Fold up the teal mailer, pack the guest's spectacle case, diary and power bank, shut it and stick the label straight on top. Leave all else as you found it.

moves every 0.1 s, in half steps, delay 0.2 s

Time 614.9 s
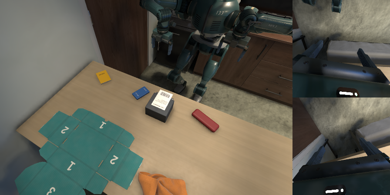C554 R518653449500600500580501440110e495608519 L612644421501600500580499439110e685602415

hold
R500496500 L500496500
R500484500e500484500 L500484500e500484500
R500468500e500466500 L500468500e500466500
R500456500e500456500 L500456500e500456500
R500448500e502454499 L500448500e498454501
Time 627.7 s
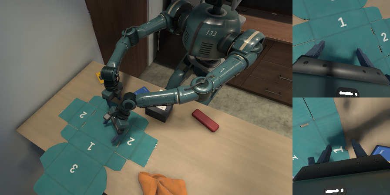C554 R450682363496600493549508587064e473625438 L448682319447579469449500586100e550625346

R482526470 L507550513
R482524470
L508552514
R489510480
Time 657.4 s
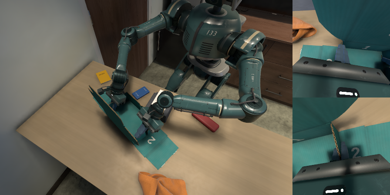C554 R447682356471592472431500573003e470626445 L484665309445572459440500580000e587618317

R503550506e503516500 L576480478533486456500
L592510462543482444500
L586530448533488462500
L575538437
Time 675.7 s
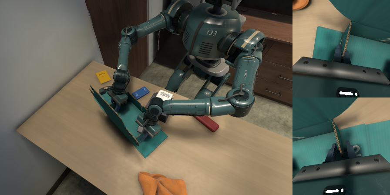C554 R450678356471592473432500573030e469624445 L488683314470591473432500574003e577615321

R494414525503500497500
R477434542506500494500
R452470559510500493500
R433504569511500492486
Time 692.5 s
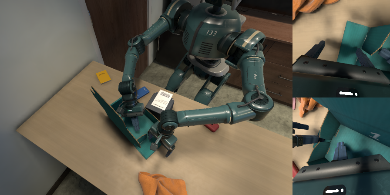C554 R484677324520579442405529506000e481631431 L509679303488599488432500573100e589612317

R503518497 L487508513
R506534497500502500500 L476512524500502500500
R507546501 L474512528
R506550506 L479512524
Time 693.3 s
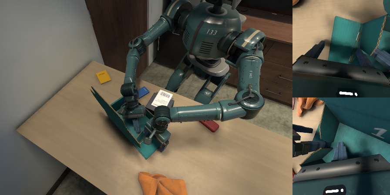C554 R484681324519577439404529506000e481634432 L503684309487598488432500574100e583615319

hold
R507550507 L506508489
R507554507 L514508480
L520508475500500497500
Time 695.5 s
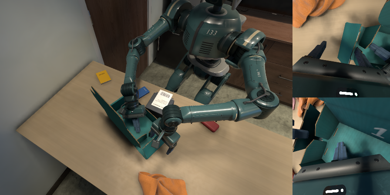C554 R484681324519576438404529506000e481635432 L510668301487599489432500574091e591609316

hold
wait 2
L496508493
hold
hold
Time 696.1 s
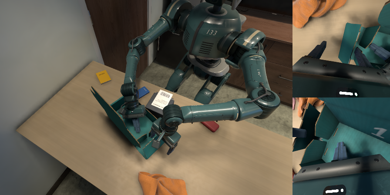C554 R484681324519576438404529506000e481635432 L510668301487599489432500574091e591609316

hold
R503518503 L493510501496500496484
R497486503514504500500 L487512507492500494468
R476472527523524511500 L487512510489500494500e479492507
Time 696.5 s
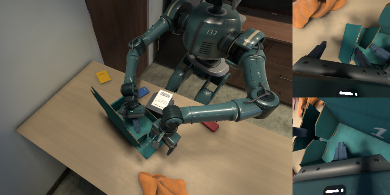C554 R484681324519576438404529506000e481634431 L510669301488599488432500574091e590609317

R452470554531544523500 L490508513489500494461e477488508
R436486572539552526500 L491510511489500494500
R430504577541554521500 L489514511492500494463
R433520575538548516500 L490516510492500494500
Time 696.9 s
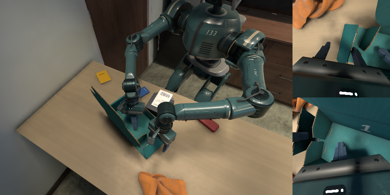C554 R477677332498588452406515532000e477623433 L507671303492598480433510574059e585607318

R442538566534540509500 L491516508492500494469
R470550541520524503500 L500514500494500497500
R496556518507508501500 L510512490499500499473
R503550511 L513508484
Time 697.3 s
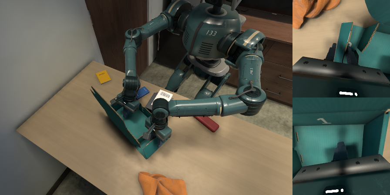C554 R464682346477595481422494562000e478621432 L505674305496597474434517573023e581608320

L510506484
hold
L499500496
L497488497
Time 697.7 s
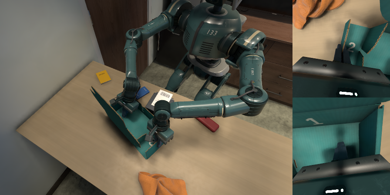C554 R464682346475595480423493563000e477621432 L508675303496596474434517573003e583608319

L494472500
L489458506
L483450514
L474452523
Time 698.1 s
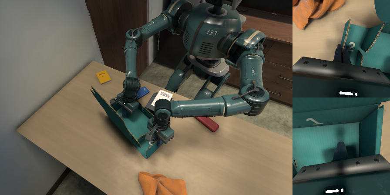C554 R464682346475595480423493563000e477621432 L508670303496597474434517573003e583606319

L469458528
L466464534500500500500
L464472535
L464484535
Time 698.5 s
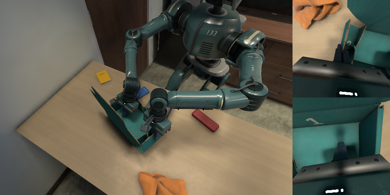C554 R464682346474595480423493563000e477621432 L502660309497596474433518573003e578601322

L467490532500500500514
L477496520
hold
hold
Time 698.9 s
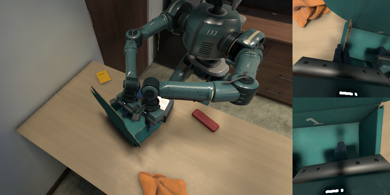C554 R464682346475595480423493563000e477621432 L496656316497596473433518572013e572600326

L500504492501500501500
L514494466507500507500
L533482436513502516484
L544486422515502518500
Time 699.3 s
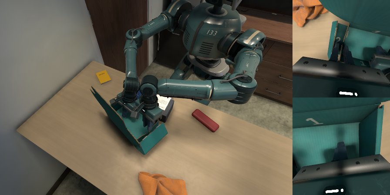C554 R464682346475595479423493563000e477621432 L496655315496597474433516573017e575600324

L550500425515500518500
L553516428514500517500
L553528434513500518500
L538554451514500517500
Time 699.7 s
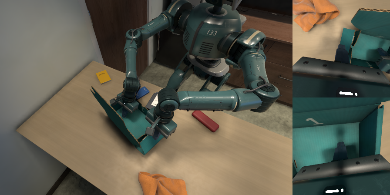C554 R464682346475595480423493563000e477621432 L507653299482597485432499574000e593603316

L524572468515500516500
L509554483
L501520493504500501500
hold
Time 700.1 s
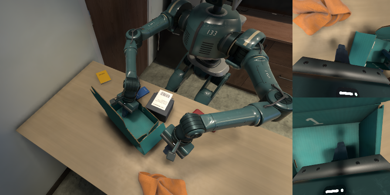C554 R464682346475595480423493563000e477621432 L516664290470595494433483573000e604611314

hold
L483534514518500507500
L466562531540504514500
L460572537547506519500
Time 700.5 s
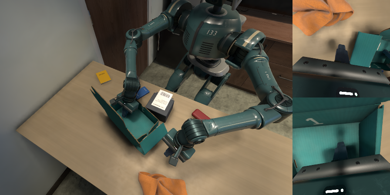C554 R464682346475595480423493563000e477621432 L515665290469595497434481572000e603612314

L460564537547506521512
L465540532541506521500
L472512525532504521526
L479490518527502521500
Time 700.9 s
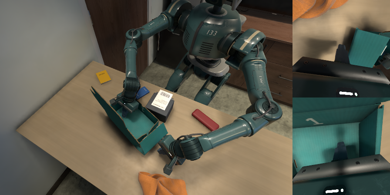C554 R464682346475595480423493563000e477621432 L508679299456585530442448562002e598625315

L483480514525500523525
L480478514523500520500
L480478514520500517521
L477478520514498517500e508506500
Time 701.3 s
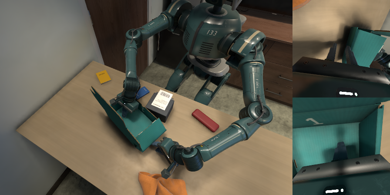C554 R464682346475595480423493563000e477621432 L504676303444569546453428550038e598630316

L476480524508494514514
L470480530501488510500
L464478535491484506496
L462482538473482493500
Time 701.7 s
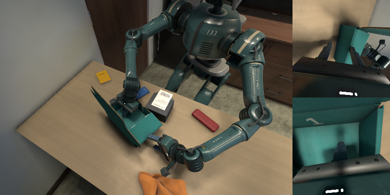C554 R464682346475595480423493563000e477621432 L499671308435557549461418542063e601630316

L462488538458484480492
L469498531451490467500
L479508518449494460491
L489518506452496463500
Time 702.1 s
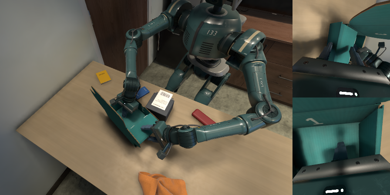C554 R464682346474595480423493563000e477621432 L492666317435571526449434555055e599619315

L493524501456496470489
L497532497461496474500
L497540497468498479491
L500550494470500481500
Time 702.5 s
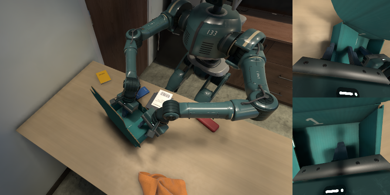C554 R464682346474594480423493563000e477621432 L491669318455589494435472570038e588609317

L500556497473500484494
L499552496482500487497
L499546496492500491473
L504536490
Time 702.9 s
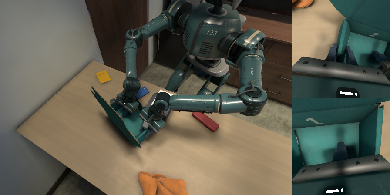C554 R464682346474594480423493563000e477621432 L491676317466590473432497574028e580608320

L510520484
hold
L507522487499498493500
L507528487
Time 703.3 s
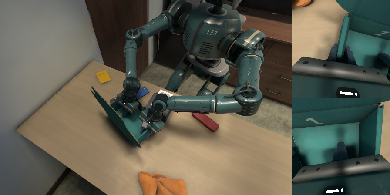C554 R464682346474594479423493564000e477621432 L492679316466590473433497574023e581610320

L507538487e490504504
L507548487e490508504
L507556487e492522503
Le492524503
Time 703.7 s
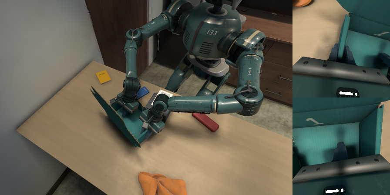C554 R464682346474594479423493564000e477622432 L492679316466590472433497574021e581609320

L509554489
hold
hold
L509524489
L509500489
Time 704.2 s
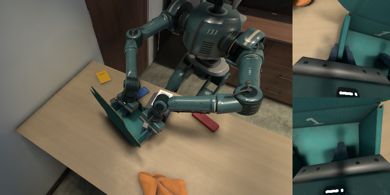C554 R464682346474594479423493564000e478621432 L492680316466590472433497574022e581610320

L509494489
hold
hold
hold
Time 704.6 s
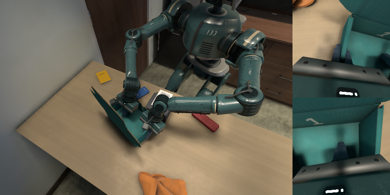C554 R464682346475595480423493563000e477621432 L493680315469591472432500574009e581609320

L500508497
L500518497
L499530496
L499540496501500499505
L499544496
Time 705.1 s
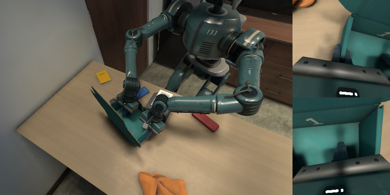C554 R464682346474594479423493563000e478621432 L493680315469591471432500574009e581609320

L500546497
L499542496
hold
hold
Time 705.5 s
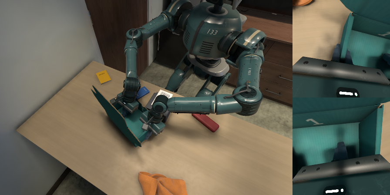C554 R464682346474594479423493563000e478621432 L493681315469591472432500574010e580610320

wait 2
L499546496
R504546510 L499552496497500500510
R503522508 L499554496497500500504
R504490510509500494522
R506452509
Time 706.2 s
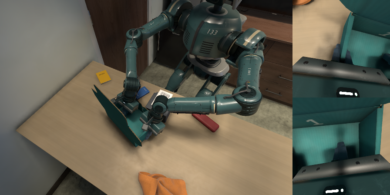C554 R464682347474594479423493564000e477621432 L493682316470592473433500574018e580611320

R504414501
R504408501 L497546489491498506500
R500416508501496499540 L497540489491498506508
R472454545501476496540 L497520489
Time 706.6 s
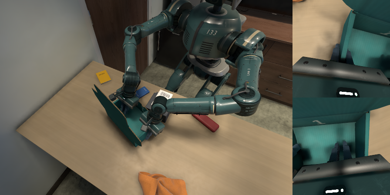C554 R465669349476595482423492563021e476613433 L493682316471593475433499574014e580611320

R443494585504456493540 L499492490
R430510606504448493540 L501456496e513470496
R435508610503448494540 L506420503e518452496
R436506611504448496538 L511406509
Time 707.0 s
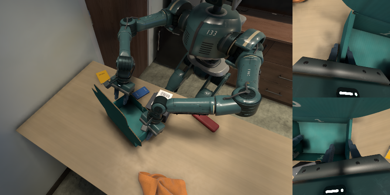C554 R457661362483596480411494545053e466611451 L493680316471592474433500574022e581608320

R433510611507446496500 L510414518500500500540
R433512611508446497500 L500442554504502493540
R433512611508446497500 L490468592510504487540
R433516611507446496500 L484480612513504484540
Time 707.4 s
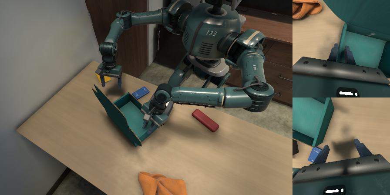C554 R443662386495598479400496506089e461613474 L495661319470591473432500574030e583599320

R433522611507446496500 L484488614514504483538
R437538607507448499500e504504550 L484492614514504483500
R444550595506456500500 L484498614514504483500e439492544
R466534556503474500500 L485502613514504483500
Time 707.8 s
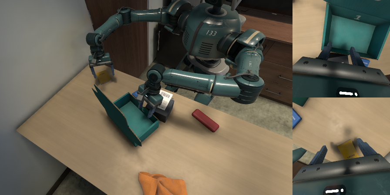C554 R429666411505599484406500466095e462615487 L491657343480597483435500576066e570596328

R490514518 L485508613514504483500
L485528607513504484500
L487550598511504486500
R499500499 L490574581510504490500
